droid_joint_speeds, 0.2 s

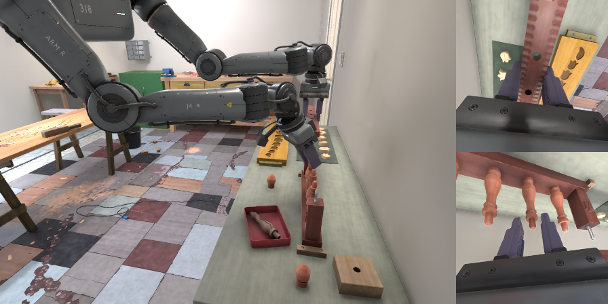R joints 28 -5 -27 67 -20 -62 19, 625 32 821, 44 25 -86, -50 87 0, 30. L joints 40 4 -4 58 30 -100 61, 632 301 869, -1 0 -100, -100 0 1, 35. Torso joints 770. Base. Camera 570 -662 1123, -23 90 -38, 97 24 -3

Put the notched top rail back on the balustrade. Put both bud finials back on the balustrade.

[0.00, -0.03, 0.13, 0.27, -0.17, -0.31, 0.01, 0.51, 0.00, 0.00, 0.00, 0.00, 0.00, 0.00, 0.00, 0.99, 0.001, 0.000, 0.000, 0.00]
